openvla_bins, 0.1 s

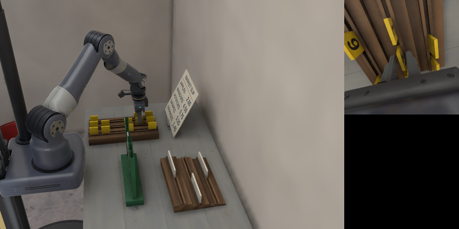R -164 22 1906, -2 83 55, -18 -55 82, 22. Base. Camera 1135, 2 -83 -55

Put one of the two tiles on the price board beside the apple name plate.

127 128 128 128 128 128 0 128 128 128
